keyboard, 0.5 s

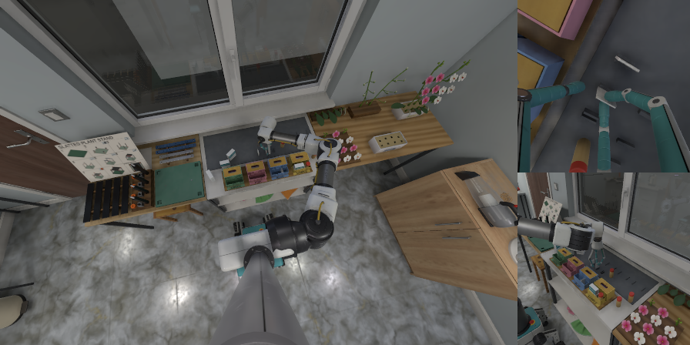R 52 1109 603, 0 100 0, -23 0 97, 22, tips 0 -38 199, 6 4 200, -6 4 199. Base. Camera 1930, 0 93 36, 100 0 0

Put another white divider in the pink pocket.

> a18 r57 s76 i2
